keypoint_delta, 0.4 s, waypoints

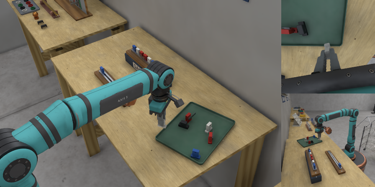R 13 870 858, 0 100 -1, -44 -1 -90, 11. Base. Camera 1827, -5 64 76, 100 8 0

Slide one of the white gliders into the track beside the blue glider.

R403492632500499489500499515 B500500500
